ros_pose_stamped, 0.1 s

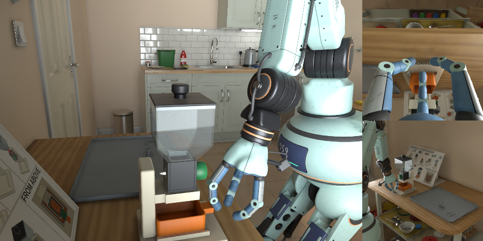R 397 261 42, 31 1 -95, 47 87 16, 33, tips 0 -26 146, 22 13 146, -19 11 145. Base. Camera 598 689 361, -22 -93 -28, -97 22 1
pose: {position: {x: 0.3973, y: 0.2613, z: 0.0423}, orientation: {x: 0.252, y: 0.955, z: 0.044, w: 0.152}}
gripper: {position: 0.0328}
thumb: {thumb_x: 0.0000, thumb_y: -0.0256, thumb_z: 0.1464}
index: {index_x: 0.0224, index_y: 0.0132, index_z: 0.1461}
middle: {middle_x: -0.0187, middle_y: 0.0109, middle_z: 0.1451}
base: {forward: 0.0000, left: 0.0000, turn_left: 0.000}

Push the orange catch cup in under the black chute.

pose: {position: {x: 0.3983, y: 0.2610, z: 0.0419}, orientation: {x: 0.252, y: 0.955, z: 0.044, w: 0.152}}
gripper: {position: 0.0361}
thumb: {thumb_x: 0.0000, thumb_y: -0.0261, thumb_z: 0.1467}
index: {index_x: 0.0222, index_y: 0.0132, index_z: 0.1461}
middle: {middle_x: -0.0234, middle_y: 0.0135, middle_z: 0.1467}
